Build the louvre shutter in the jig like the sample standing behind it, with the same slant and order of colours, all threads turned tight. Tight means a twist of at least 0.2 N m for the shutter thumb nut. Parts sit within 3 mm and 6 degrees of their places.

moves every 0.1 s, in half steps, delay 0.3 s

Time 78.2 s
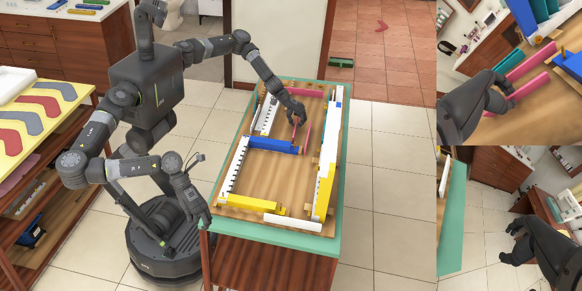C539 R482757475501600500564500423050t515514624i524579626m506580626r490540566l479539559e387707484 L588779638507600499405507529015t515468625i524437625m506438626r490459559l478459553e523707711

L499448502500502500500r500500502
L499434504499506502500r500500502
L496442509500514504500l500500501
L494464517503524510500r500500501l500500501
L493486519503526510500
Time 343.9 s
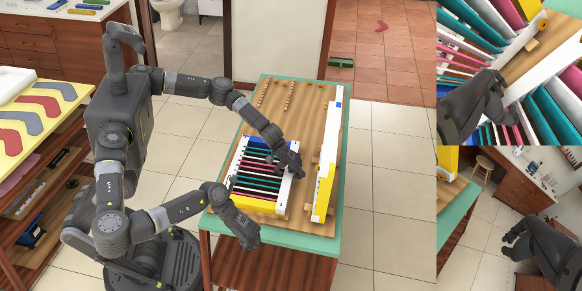C539 R521757450501600500590499457009t515529625i524551626m507555625r490543556l479541551e430704419 L567780549488598516405484527030t516484607i516422608m507457574r490459565l479460559e501715610

L492498503495498513500
L490498505497500507500
L487498506
hold
Lm499499501
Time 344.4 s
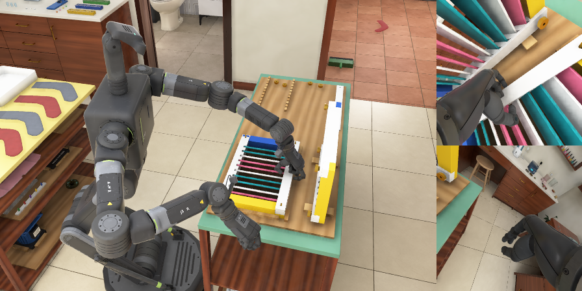C539 R521757450501600500590499457009t515529625i524551626m507555625r490543556l479541551e430704419 L566781550470595510409468527030t516484607i516422608m507457574r490460566l479461560e500716604

L502498501i500501499
L509498499
L511498498
hold
hold
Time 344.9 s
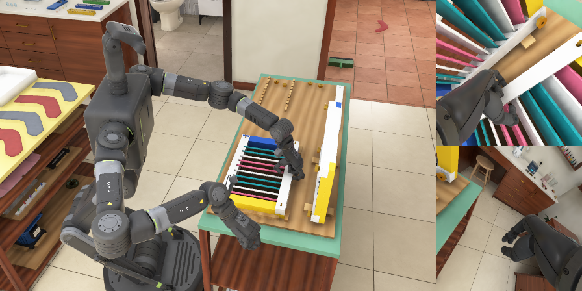C539 R521757450501600500590499457009t515529625i524551626m507555625r490543556l479541551e430704419 L565780550469594509410467527030t516484607i516421608m506456574r490460566l479461560e500716605

hold
L499478504
L499460502499498497500e504476512
L497446501498500493500
L495446502496500488500
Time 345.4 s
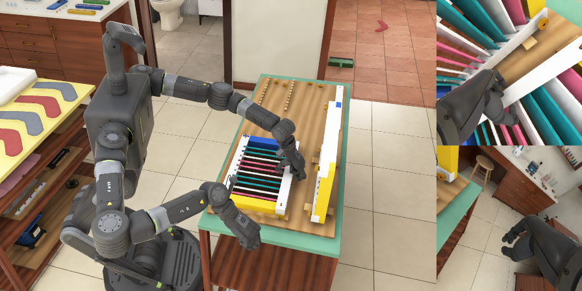C539 R521757450501600500590499457009t515529625i524551626m507555625r490543556l479541551e430704419 L567780549468594509410467527030t516484607i516422607m506456575r490460566l479461560e500716602

L496452505496500483500
L495460513494498481500
L490468543496494483500
L485474578494490487500
L484482605497486492500e482488609
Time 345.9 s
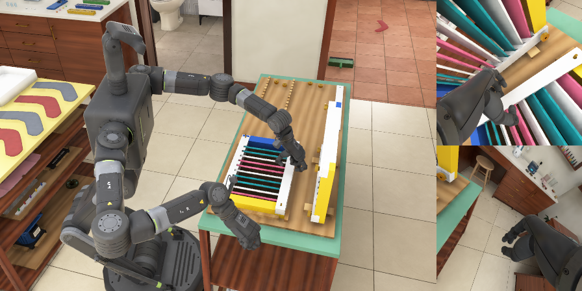C539 R521757450501600500590499457009t515529625i524551626m507555625r490543556l479541551e430704419 L567769550477597507407476528030t516484607i516422607m506456575r490460566l479461560e501710610

L483488618498484495500e477486605
L483490618499482497500
L483492618501482498500
L483490618501484498500
L483490618499484497500
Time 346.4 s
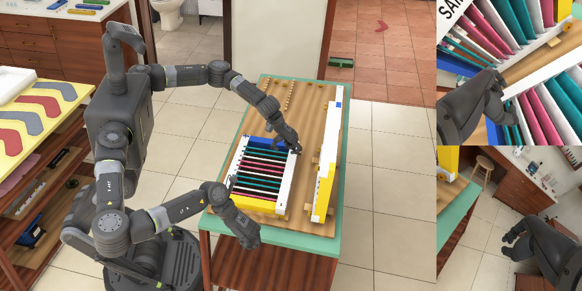C539 R521757450501600500590499457009t515529625i524551626m507555625r490543556l479541551e430704419 L564764571486599503403486518030t516484607i516422607m506456575r490460566l479461560e498707634

L483492618499484497500e453492578
L482492620501482498500e452492571
L483492618501482498500e449490566
L483494618501482498500
L483496618499484497500
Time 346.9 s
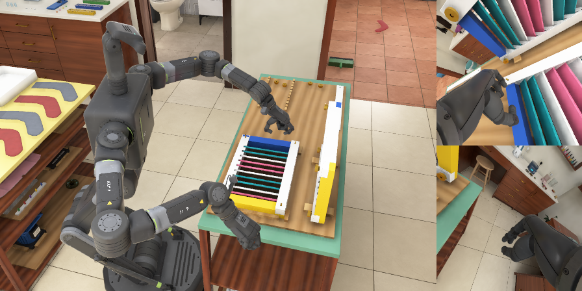C539 R521757450501600500590499457009t515529625i524551626m507555625r490543556l479541551e430704419 L560762600489599500401489504030t516484607i516422607m506456575r490460566l479461560e487706656

L483496618499484497500
L483498618501484496500
L483498618501484496500
L483498618501482496500e446488540
L484500616501482498500
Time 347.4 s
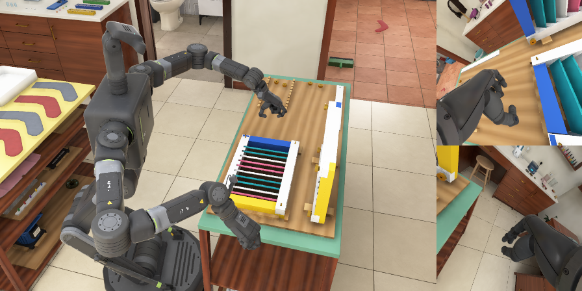C539 R521757450501600500590499457009t515529625i524551626m507555625r490543556l479541551e430704419 L557761629491600498401491489030t516484607i516422607m506456575r490460566l479461560e474705672

L483500618501482498500
L484502616501484496500
L483504618501484496500
L484504616501482496500
L484506616501482496500
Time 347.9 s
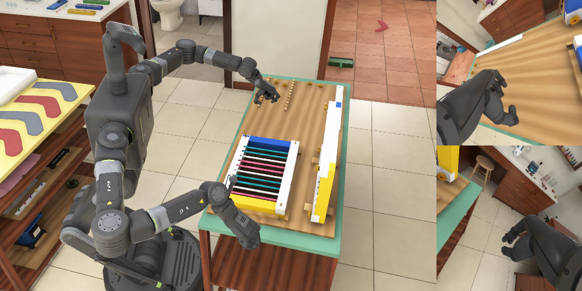C539 R521757450501600500590499457009t515529625i524551626m507555625r490543556l479541551e430704419 L553762658494600498404493474030t516484607i516422607m506456575r490460566l479461560e460704682

L485506614501484496500
L484506616501484496500
L485506614501482496500e483494506
L484506616503482497500
L485506614503482497500
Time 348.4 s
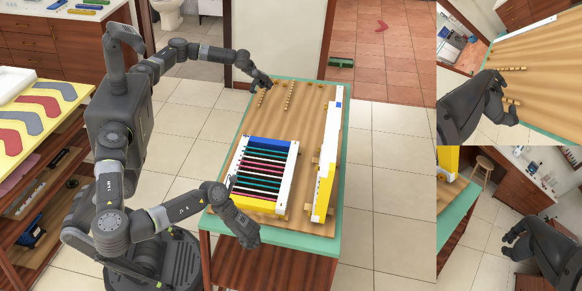C539 R521757450501600500590499457009t515529625i524551626m507555625r490543556l479541551e430704419 L549764688497600498408496461030t516484607i516422607m506456575r490460566l479461560e451704686

L484506609503484499500
L488504598501486498500
L491504576501488498500
L493502553503492497500
L496500526503496499500
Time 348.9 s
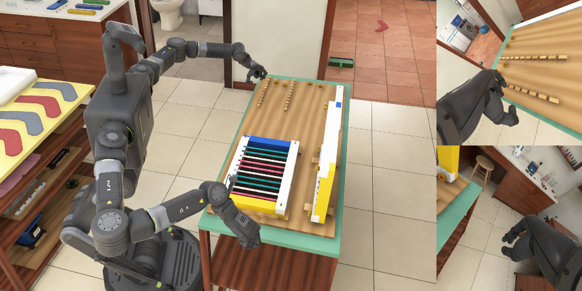C539 R521757450501600500590499457009t515529625i524551626m507555625r490543556l479541551e430704419 L545766716499600499415499447030t516484607i516422607m506456575r490460566l479461560e449704687

hold
hold
hold
hold
hold
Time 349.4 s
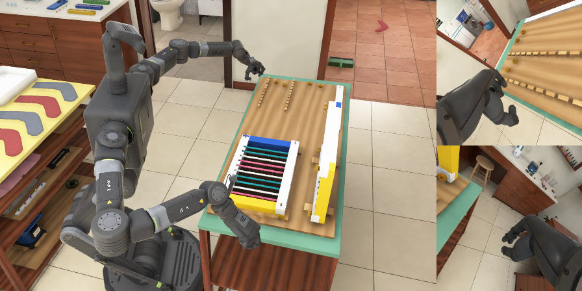C539 R521757450501600500590499457009t515529625i524551626m507555625r490543556l479541551e430704419 L544767726500600500418500443030t516484607i516422607m506456575r490460566l479461560e451705686

L500496496
hold
hold
hold
B500501499
B498506494
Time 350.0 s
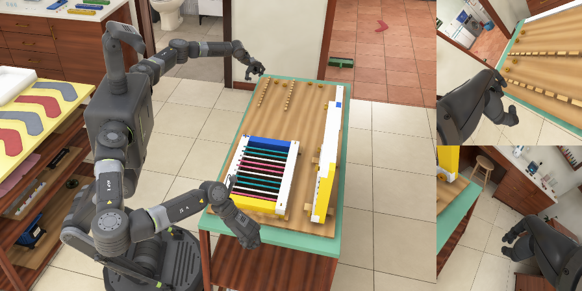C539 R521757450501600500590499457009t515529625i524551626m507555625r490543556l479541551e430704419 L544766725500600500418500443030t516484607i516422607m506456575r490460566l479461560e451705686

B496513487
B494521479
B492528472
B490535465
B488542459
B487547454
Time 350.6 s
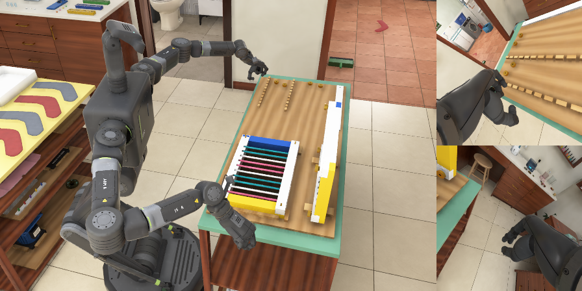C539 R516757450501600500589500454009t515529625i524551626m507555625r490543556l479541551e424704423 L549766725500600500416500446030t516484607i516422607m506456575r490460566l479461560e455705689

L499500502 B486552448
B485556443
B485560440
B484563438
B484566435
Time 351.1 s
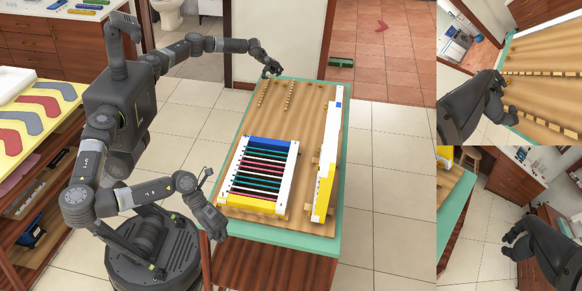C539 R494757459501600500580499440009t515529625i524551626m507555625r490543556l479541551e399704446 L570766725500600500408500460030t516484607i516422607m506456575r490460566l479461560e471705704

B483566434
B483566434
B483566434
B484565435
B484563438
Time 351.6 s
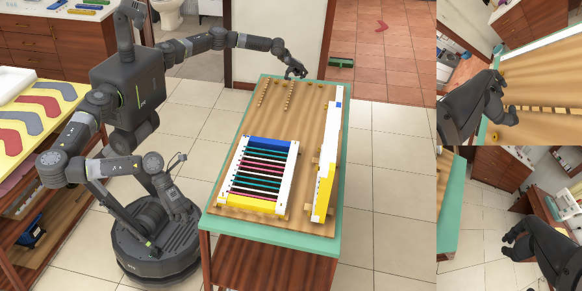C539 R465757477501600500564499423009t515529625i524551626m507555625r490543556l479541551e370704486 L601766718500600500401500483030t516484607i516422607m506456575r490460566l479461560e500705721

B485560441
B486556444
B487551448
B487546454
B489539461
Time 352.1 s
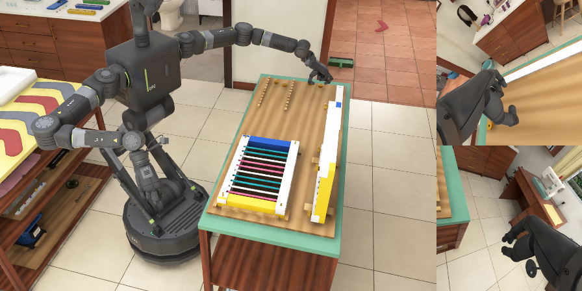C539 R441757502501600499544499410009t515529625i524551626m507555625r490543556l479541551e350704533 L629766704500600500400500506030t516484607i516422607m506456575r490460566l479461560e532705730

B490533467
B492527473
B494519481
B497512488
hold
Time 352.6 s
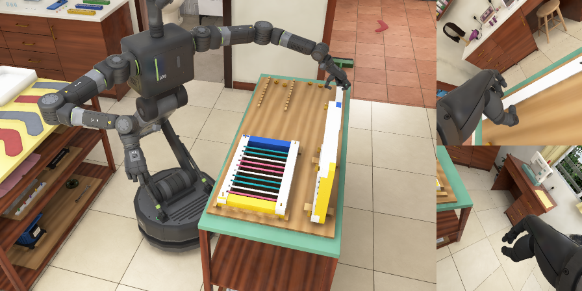C539 R427757522501600499529499404009t515529625i524551626m507555625r490543556l479541551e343704568 L647766690500600500403500523030t516484607i516422607m506456575r490460566l479461560e555705732

hold
hold
hold
hold
hold
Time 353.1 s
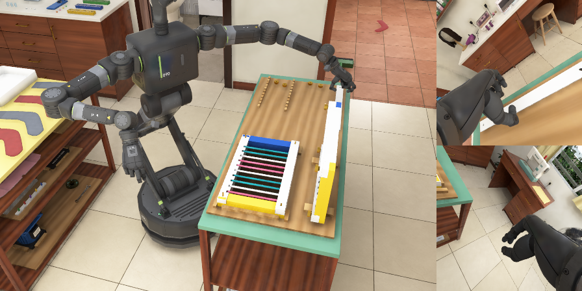C539 R425757527500600499525499403009t515529625i524551626m507555625r490543556l479541551e343704576 L650766686500600500404500526030t516484607i516422607m506456575r490460566l479461560e560705732

hold
hold
hold
L497516501
L499538504
